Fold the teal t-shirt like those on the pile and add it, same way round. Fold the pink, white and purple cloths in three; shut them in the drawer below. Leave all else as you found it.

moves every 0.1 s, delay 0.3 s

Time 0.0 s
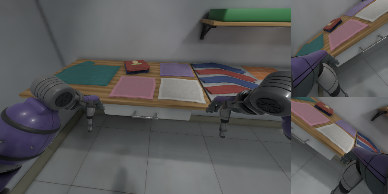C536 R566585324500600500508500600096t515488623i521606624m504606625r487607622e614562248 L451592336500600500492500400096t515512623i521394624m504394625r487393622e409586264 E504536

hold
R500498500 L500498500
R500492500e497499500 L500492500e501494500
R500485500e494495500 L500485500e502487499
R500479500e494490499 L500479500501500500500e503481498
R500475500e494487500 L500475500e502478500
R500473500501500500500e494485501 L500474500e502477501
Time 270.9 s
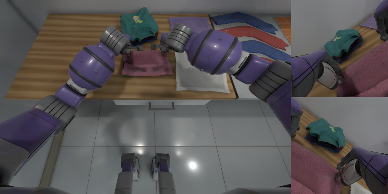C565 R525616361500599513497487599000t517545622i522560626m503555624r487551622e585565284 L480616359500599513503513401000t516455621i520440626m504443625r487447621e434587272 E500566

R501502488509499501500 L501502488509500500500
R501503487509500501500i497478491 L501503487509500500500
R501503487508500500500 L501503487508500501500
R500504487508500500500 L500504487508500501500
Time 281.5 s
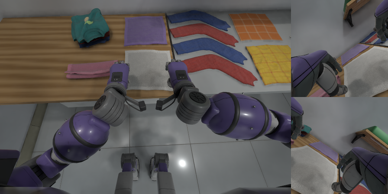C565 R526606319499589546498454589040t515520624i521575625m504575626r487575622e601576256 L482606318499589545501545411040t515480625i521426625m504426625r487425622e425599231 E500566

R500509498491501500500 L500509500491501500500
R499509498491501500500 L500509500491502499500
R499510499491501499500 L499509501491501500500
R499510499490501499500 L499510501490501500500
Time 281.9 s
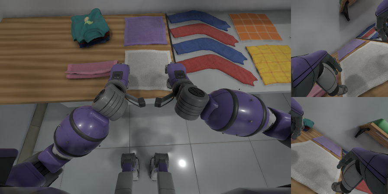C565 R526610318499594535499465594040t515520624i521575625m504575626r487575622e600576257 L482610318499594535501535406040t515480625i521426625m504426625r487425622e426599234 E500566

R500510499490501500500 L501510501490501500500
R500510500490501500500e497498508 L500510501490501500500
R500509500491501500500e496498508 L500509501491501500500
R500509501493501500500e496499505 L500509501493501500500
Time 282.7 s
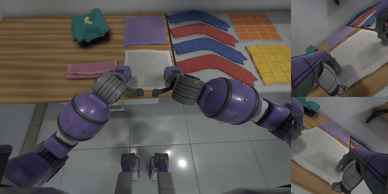C565 R526618316500600510502490599040t515519624i521575625m504575626r487575622e597577261 L482618317500600509498509400040t515480625i521426625m504426625r487425622e428599241 E500566

R500507500 L500507500
R500506500 L500506500
R500505500 L500505500e497499501
hold
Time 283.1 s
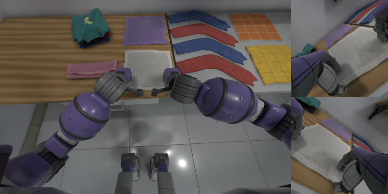C565 R526622316500600507503493600040t515519624i521575625m504575626r487575622e596577261 L482622317500600507497507400040t515480625i521426625m504426625r487425622e428599240 E500566

hold
hold
Rt500501500i500498500m500498500r500498500 L500502501t500499500i500502500m500502500r501502500
R500501501t501506499i500497499m500498499r500494500 Lt500497500i500503500m500503500r501503500
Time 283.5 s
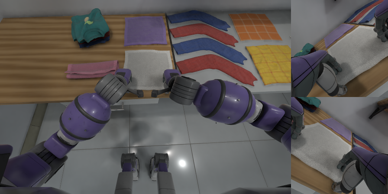C565 R526623316500600507503493600040t515520624i521575625m504575626r487575622e596578261 L482623318500600507497507400040t515480625i521426625m504426625r487425622e427599241 E500566

R500501502t501515497i499492499m500495499 L499502502500500500500t501495499i500502500m500501500r500506500
R500501503t502519496i499491498m500495498r500496500 L499502502t501484497i500506499m500503499
Rt502524493i499486497m500492498r500497500 L500502503t502474493i500512497m500506498
R500500502t502521492i500486496m500492498r500496500 L500501502t503471490i499516496m500508498r500502500
R500500502t501514494m500493499r500496500 L500500502t502479492i499513496m500508498r500504500
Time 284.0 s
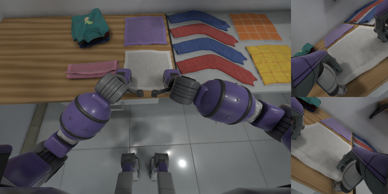C565 R526624317500600507503493600031t515526623i521571625m504572625r487570622e596578261 L482623318500600507497507400037t515480624i521428625m504428625r488429622e427598241 E500566

R500500502t501509497i500491498m500495500r500495500 L500500502t501488496i500510498m500507499r500505500
Rt500508498 L500500502t501490496r500505500
R500500502m500496500r500496500 L500500502t501490496i500511497r500504500
Rt500507498m500495499r500496500 Lt501491497i499510497m500503500r500504500
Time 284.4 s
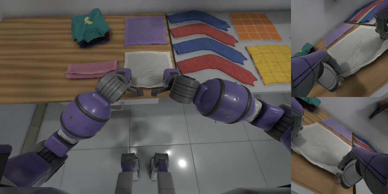C565 R526624317500600507503493600003t517544618i521562623m504564623r487566622e596578261 L482624318500600507497507400004t516456619i520438623m504436623r487433622e427598241 E500566

R500501502 L500501502t500492497
R500501502i500490498r500498500 L500501502m500503500r500502500
Rt500510496i500488496m501495498 L500501502t501489495i500513496m501504499r500502500
R500500502t501515493i499485495m501493498r500499500 L500501502t502486494i500514496m501505499
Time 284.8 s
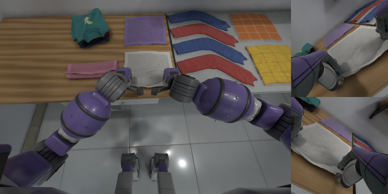C565 R526624318500600507503493600002t517544620i521562624m504562624r487561622e596578261 L482624319500600507497507400002t517455620i521438624m504439623r487439622e428598242 E500566

R500501502t501517493r500498500 L500501502t502484493i499515495m500505498
R500501502t501517492i499484494m500493497 L500501502t501482492i499516494m500505498r500501500
R500501502t501518492m500493497 L500501502m500505498r500502500
R501501502i500483494m500492497r500499500 L500501502i500517494
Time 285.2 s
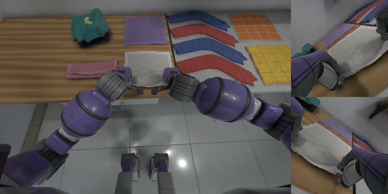C565 R526624319500600507503493600002t517544620i521561625m504561624r487559622e596578262 L482624320500600507497507400001t517456620i521439625m504441624r487441622e428598242 E500566

R501501502 L500501502t502482491m500506498
R501501502t502518491i500482494r500498500 L500501502r500501500
R500501503t501519491i500482493m501491497 L500501502t501481491i498518494
R500501502 Lr500501500
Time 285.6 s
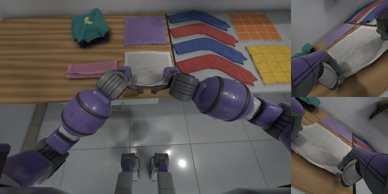C565 R526624319500600507503493600001t517545621i520561625m504560625r487557622e596578262 L482624321500600507497507400000t517455620i521438625m504442624r487443622e428598243 E500566

Ri499482493 Li498518493m501506497
Rt501520490r500499500 Lt502479490r500501500
Rm500491496 Li499519493r500501500
Ri500481493 Lm500507498
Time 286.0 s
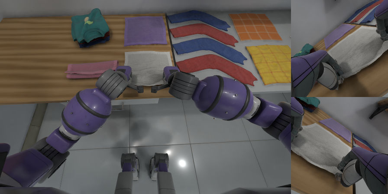C565 R526623320500600507503493600001t517544621i520561625m504559625r487555622e595578262 L482623321500600507497507400000t517455621i521439626m504443624r487445622e428598243 E500566

Lr500501500
Lm500507497
Rt502521490 Lt502478489i499520492r500501500
Rm501491496 L500501500499500500500m500507497r500501500
R501498501498500500500r500499500 L500499501498500500500
R501495502497500500500 L500495502497500500500
R500492503496500500500m500490496 L499492503496500500500
R500490503496500500500 L500490503496500500500m501508496r500501500
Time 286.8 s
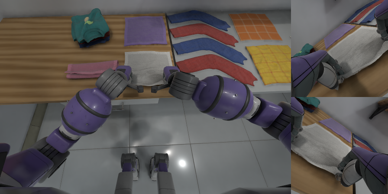C565 R526623320500600507503493600001t517544621i520561626m504559625r487554622e595578262 L482623321500600507497507400000t517455621i524440626m504443625r487446622e428598243 E500566

R500489504496500500500i500480492 L500489504496500500500t502478489
R500489505495500500500t502522489e499492511 L500489504495500500500
R500490505494500500500 L500490506494500500500
R500490506494500500500 L500491506494500500500
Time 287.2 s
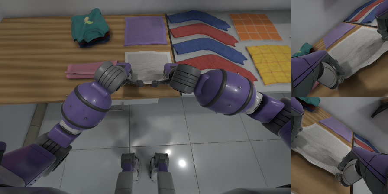C565 R526620321500600502503498600000t517544622i520561626m503558625r487553622e595576264 L482620322500600501497501400000t517455622i524441626m504443625r487447622e430598247 E500566

R500491506494500500500r500499500 L500491507494500501500
R500493507494500500500 L500492507494500501500
R501496508493500500500 L500496508493500500500
R501497509492500500500 L500498509492500500500
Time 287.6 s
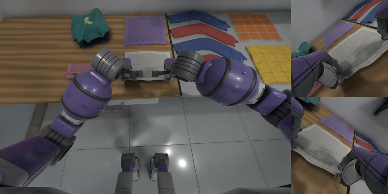C565 R526616323500600494503506600000t517544622i520560626m503558625r487553622e594574269 L482616324500600493497493400000t517455622i524441626m504443625r487448622e432597253 E500566

R500499510491500500500 L500499510491500500500
R500500511490500501500 L501499510490500500500
R500501511489500501500 L500501511489500500500
R500501512489500500500m501491496 L501501512489500500500
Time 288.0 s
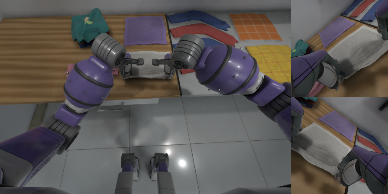C565 R526614326500599483503517599000t517544622i520560626m503558625r487552622e592572273 L482614327499598483497483402000t517455622i524441626m504444625r487448622e435595260 E500566

R500501513490500500500 L500502513490500500500e503487523
R500502513490500500500 L500502514490500500500e498483524
R501503514490500500500 L499503514490500501500e497481524
R500503514490500500500 L500503514491500500500e499481522
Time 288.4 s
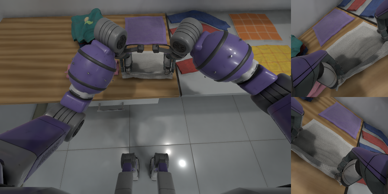C565 R526614330499595468503532595000t517543622i520560626m503558625r487552622e588570278 L482614331499595467497467406000t517455622i524441626m504444624r487448622e440591268 E500566

R501504514491500500500 L501505514491500500500e501483521
R501505513492500500500 L500504513492500500500e504485518
R500505513492500500500t502524488 L500504512492500500500e506485517
R500504512493500500500 L501504511493500500500t502477488e506485515
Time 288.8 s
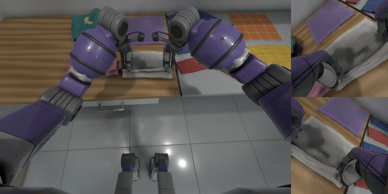C565 R526615335499589454502546589000t517543622i520560625m503557625r487552622e582568283 L482615337499589454498454411000t517455622i524441625m504444624r487448622e440584278 E500566

R500505510494500500500 L500505511494500500500e506486514
R500505508495500500500m501491496 L500504509495500500500e505488511
R500502505 L500503505497500500500
L500501502i496518493
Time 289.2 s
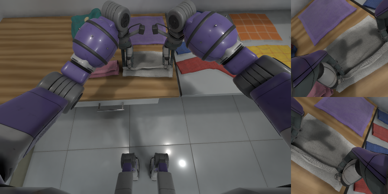C565 R527617340498583444502556583001t517543622i520560625m503557625r487552622e576566288 L482617341498583444498444417000t516455622i524441625m504444624r487448622e442577285 E500566

hold
hold
hold
R500500501 Lm501507497
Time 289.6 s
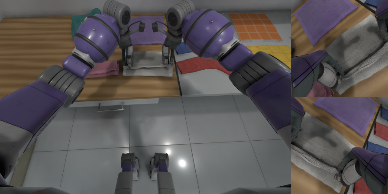C565 R527618342498581442502558581000t517543622i520559625m504557625r487552622e573565290 L482618343498581441498441419000t516455622i523441626m504444624r487448622e443574289 E500566

Rt500517493i500485495m501494497r500502500 L500500501t502484493i498514494m500505498r500499500e496497502
R500500502t499503499i501493498m500499499r500505500 Lt500499499i499506498m501500500r500495500e495495503
R500500502t498492502i501500500m500502500r500507500 L500499502501500500500t499509502i499500499m500497501r500493500
R500499503t497489502i500503500m500505500r500508500 L500499503t500513503i499497500m500494501r500492500
R500499503501500500500i500501499m500503500r500504500 L500500504i499497500m500496501r500496500
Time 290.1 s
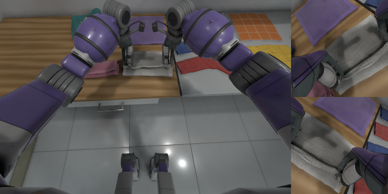C565 R527617342498581442502558581001t518542623i520559626m504557625r487553622e573565290 L482618343498581441498441419000t515456622i522441626m504444624r487447622e443573289 E500566

R500499505t499492500i500505500m500505500r500506500 L500499504t500509500i500494500m500494500r500494500e498495504
R500499505501500500500t500498500i500502500m500502500r500502500 L500499505501500500500t500502500i500498500m500499500r500498500e497493504
R500499506501500500500t500497500i500504500m500504500r500504500 L500499506502500500500t500503500i500496500m500497500r500496500e498495503
R500499506502500500500 L500499506503500500500t500502500m500498500
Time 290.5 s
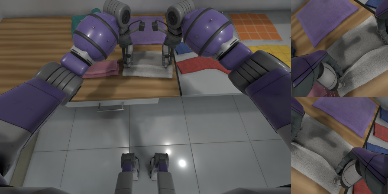C565 R527617343498582442502558582014t515532625i521560625m504561625r487561622e572565291 L482618344498581442498442419014t515468625i521439625m504439625r487439622e442572290 E500566

R501500507503500500500t500498500i500503500 L500499507503500500500m500497500r500497500
R501498509504500500500t500498500m500502500r500502500 L500498509504500500500i500499500
R500498511505500500500 L501498511504500500500t500501500i500499500m500498500r500498500
R500498512505500500500t500498500i500502500m500502500r500502500 L501499512504500500500t500502500i500498500m500498500
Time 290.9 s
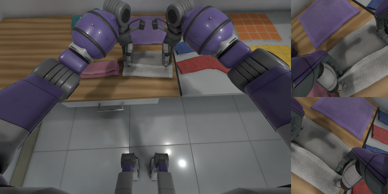C565 R527617346498583444502556583021t515529625i521565625m504565625r487566622e571564291 L482617347498583444498444417022t515472625i521435625m504435625r487435622e442570291 E500566

R500498512504500500500 L500498512504500500500
R500498512505500500500t500498500i500502500m500502500r500502500 L500498512505500500500t500502500i500498500m500498500r500498500
R500497511506500500500m500501500 L500497512507500500500m500499500
R500496511508500500500t500498500i500502500m500502500r500502500 L500496511508500500500t500502500i500498500m500498500r500498500
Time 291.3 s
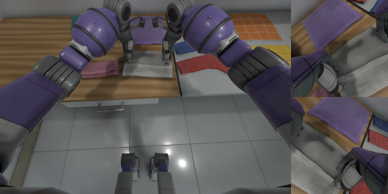C565 R527616351499586449502551586025t515527624i521567625m504567625r487568622e571563292 L483617352498586449498449414025t515473624i521433625m504433625r487432622e443569292 E500566

R500494510510500500500i500501500m500501500 L500494509509500499500m500499500
R500492510511500500500t500498500i500502500m500502500 L500492510511500499500t500502500i500498500m500498500r500499500
R501491509511500499500i500501500m500501500 L500491509511500500500m500499500r500499500
R500490509511500500500t500498500i500502500m500502500r500502500 L501490509511500500500t500502500i500498500m500498500r500498500
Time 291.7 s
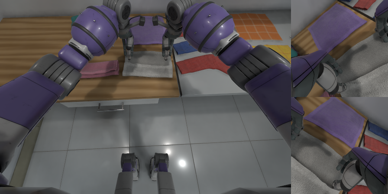C565 R527615356499591458502542591029t515525624i521569625m504569625r487570622e570562292 L483615357498591458497458409029t515475624i521431625m504431625r487430622e442568292 E500566

R500491508509500500500m500501500e509497498 L500490508510500500500i500499500
R501491507508500500500t501498500i500502500m500502500r500502500 L500491507508500500500t500502500i500498500m500498500r500498500
R500491507508500500500m500501500 L500492507507500500500i500499500
R500492506507500500500 L500492506506500500500
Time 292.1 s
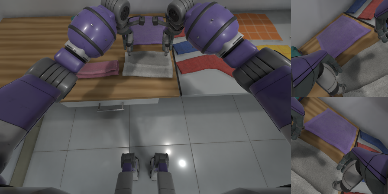C565 R527611360499596473502527596033t514523624i521571625m504571625r487571622e574563291 L483611361499596473497473404033t515477624i521429625m504429625r487429622e439570291 E500566

L500495503504500500500
R500498501
hold
hold
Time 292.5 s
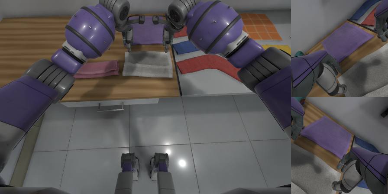C565 R527608363499598483503517598036t515522624i521573625m504572625r487573622e576562290 L483608364499598482497482402036t515478624i521428625m504427625r487427622e438570290 E500566

R500503501501500500500 L500503501501500499500
R500506503502500500500 L499506503502500499500
R500509504503500500500 L499508503503500500500
R499509504503500500500 L499509504503500500500
R499510503504500500500 L499510503503499500500
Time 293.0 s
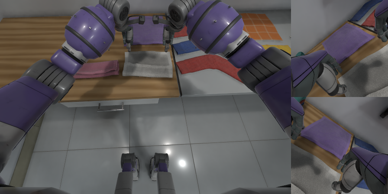C565 R527608363499599483503517599036t515522624i521573625m504572625r487573622e577562290 L483608365499599483497483401036t515478624i521428625m504427625r487427622e437571290 E500566

R499511504504499500500 L499511504504499500500
R500511504504499500500 L499511503505500500500
R500511504505500500500 L499511503505500500500
R500512502505500500500 L499512502505500500500
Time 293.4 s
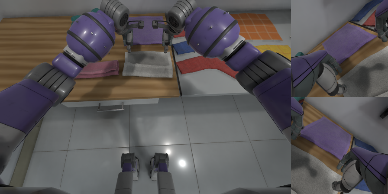C565 R527612365499599488503512599036t515522624i521573625m504572625r487573622e576564289 L483612366500599487497487401036t515478624i521428625m504427625r487427622e437572288 E500566

R500512501504500500500 L500512502504500500500
R500511502503500500500 L500511501
R500511502 L500510502501499500500
R500509501 L500509502
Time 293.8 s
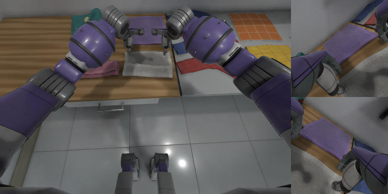C565 R527617367500600494502506600036t515522624i521573625m504572625r487573622e576567288 L482617368500600494498494400036t515478624i521428625m504427625r487427622e436575286 E500566

R500508501 L500509501
R500507501 L500508500
R500506500 L500506500
hold
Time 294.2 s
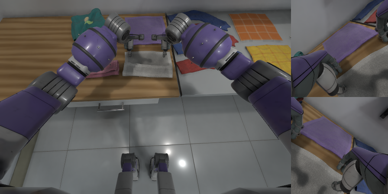C565 R527621368500600497502503600036t515522624i521573625m504572625r487573622e575569287 L482621369500600496498496400036t515478624i521428625m504427625r487427622e437577285 E500566

R500502500
L500501500
hold
Rt500501500i500498500m500498500r500499500 Lr500502500
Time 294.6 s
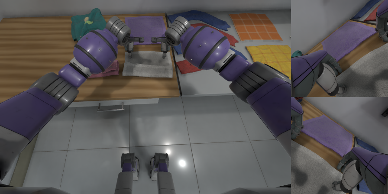C565 R527623368500600497502503600036t515522624i521573625m504572625r487573622e575569286 L482623369500600496498496400036t515478624i521428625m504427625r487427622e438577285 E500566

R500500499t500505500m500499500r500495500 L500501499t501495500i500502500m500502500r500506500
Rt500502500m500498500r500497500 Lt500498500m500503500r500502500
R500500498t500504499i500498500r500495500 L499501498t501495499i500503499m500502499r500504500
Rt501512497i500493499m500496499r500496500 Lt501485496i500508498m500505498r500504500e496499500
R500501498t502522493i499487497m500493498 L500500498t502475493i500514497m500507498
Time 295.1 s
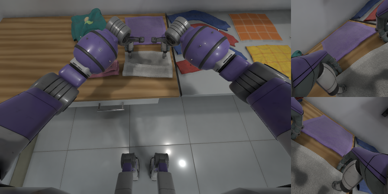C565 R527623368500600497502503600032t515524624i521571625m504571625r487570622e575569286 L482623369500600496498496400033t515477624i521429625m504428625r487431622e438577285 E500566

Rt502527490i499484495m500491497r500498500 Lt503474490i500514496m500508498
R500500499i499488496m500492498r500497500 L501500498t502481493i499512497m500507499r500503500
R500499498t501512496m500494499r500496500 Lt501490496m500505499r500504500
R500500498i500491498 L500501498t501493498m500504500r500504500
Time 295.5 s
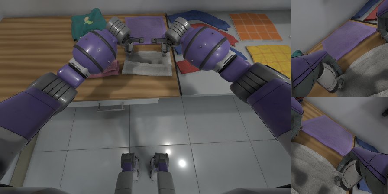C565 R527623367500600497502503600008t517540620i521561623m504565624r487565622e575570286 L482623368500600496498496400006t516458620i521440623m504435623r487435622e436577284 E500566

R500500498i500490497r500497500 L499501498m500504500r500504500
Rt501509497i500489497m501497500r500497500 Lt501496499i500508498r500503500
R500501498t500508497i500490497r500497500 L500500499t500497500i500507499r500503500
R500501498m500496499r500497500 L500500498t500498500i500506499r500503500
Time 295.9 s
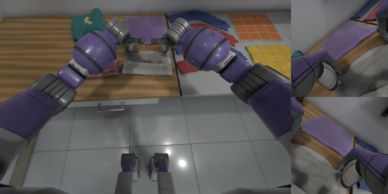C565 R527623366500600497502503600001t517544619i520561624m504560623r487562622e576570285 L482623367500600496498496400000t516453619i520441623m504440623r487439622e436577284 E500566

R500501498t501511496i500488496m500496499r500497500 L500501498t501495499i500507498m500503500
R500501498t501513495i500487496m500495499 L500501498i500507498r500502500
Rt501515493i499486495m500495498 L500501498t501492497i500509497m500504499r500502500
R500501498t501517492i499484494m500494498r500499500 Lt501489495i500511496m501505498r500502500
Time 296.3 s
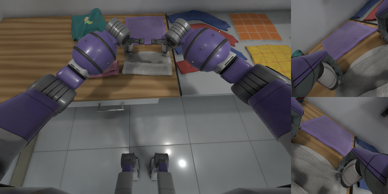C565 R527623365500600497502503600000t517544620i521560624m504558623r487558622e576570285 L482623366500600496498496400000t516454620i520442624m504442624r487443622e436578284 E500566

R500501498t501518492i499483494m500494498 L500501498t502486494i500512495m501506498r500502500
R501501498t502518491 L500501498t502483492i499514495
R500501498t501519491i499482494m500493498r500498500 L499501498t502483492i499513495m500506498
R500501498i499482493m500493497 L499501498i499514494m500505498r500501500
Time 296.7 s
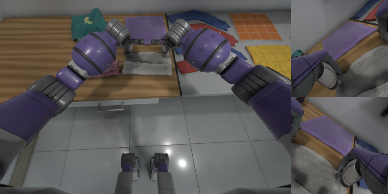C565 R527623365500600497502503600000t517545621i521560625m504557624r487556622e577570285 L482623366500600496498496400000t516454620i521444624m504444624r487445622e435578283 E500566

R500501498t501520490i499482493m501493497 Lt503485492i500516493m500505497r500502500
Rt501521490i499481493m501493497r500498500 L500501499m500504498
hold
Rt501521490 Li497515494
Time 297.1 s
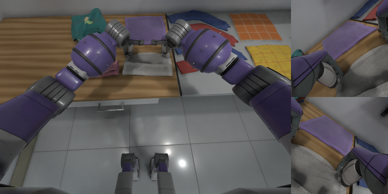C565 R527623364500600497502503600000t517544621i521560625m504556624r487554622e577570284 L482623365500600496498496400000t515449619i521444625m504447623r487447622e435578283 E500566

Rt501522489m500492496
Ri497481492r500499500
Lt503485492m500504498r500501500
Rm501492497
Li498516493
L500500500
